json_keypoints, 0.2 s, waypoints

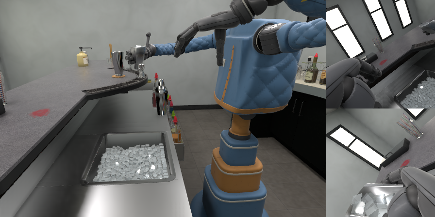R 582 58 1275, -23 97 -2, 96 23 -15, 53, tips 13 13 123, 27 85 125, 6 81 125, -15 74 121. L 394 485 1305, 18 -30 -94, -93 26 -26, 96, tips 17 13 122, 29 -106 123, 6 -107 125, -18 -107 121. Camera 540 1063 1360, -7 -94 -34, -100 8 -1
{"right": {"points": [609.9, -58.7, 1277.1, 546.7, 49.6, 1280.4, 617.2, 66.3, 1269.2], "thumb": [13.3, 13.4, 123.0], "index": [27.1, 85.2, 124.5], "middle": [5.6, 81.2, 124.5], "ring": [-15.0, 74.0, 120.5]}, "left": {"points": [372.3, 520.3, 1417.6, 340.0, 500.2, 1289.9, 447.7, 469.5, 1320.1], "thumb": [16.9, 12.6, 122.0], "index": [29.1, -106.0, 123.5], "middle": [5.6, -106.9, 124.6], "ring": [-18.0, -107.0, 121.0]}}

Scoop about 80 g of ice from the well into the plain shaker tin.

{"right": {"points": [614.1, -131.6, 1341.6, 568.1, -17.1, 1339.3, 625.3, -9.2, 1330.2], "thumb": [18.8, 48.5, 115.1], "index": [25.1, 63.2, 121.7], "middle": [5.6, 69.4, 122.3], "ring": [-15.2, 72.2, 120.6]}, "left": {"points": [372.4, 519.8, 1417.5, 339.1, 501.2, 1289.7, 447.1, 470.4, 1318.8]}}
